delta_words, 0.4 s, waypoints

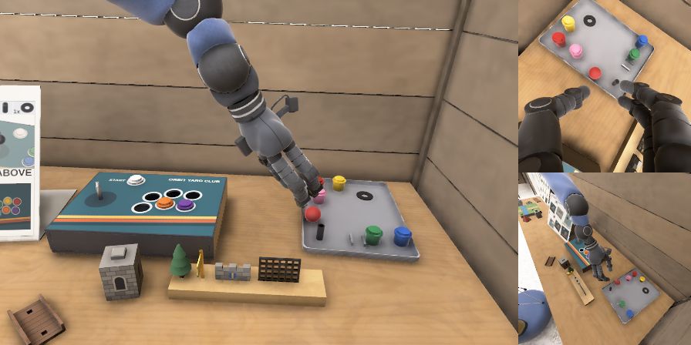R 79 330 573, 49 86 14, 45 -11 -89, 49, tips 0 -36 176, 15 34 178, -15 36 179. Base. Camera 443, 1 47 88, 100 -3 0

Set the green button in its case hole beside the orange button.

R right 138 down 11 near 19 tipnear 4 cw 9 tipright 2 open 1t500500500i500500500m500500500 B500500500
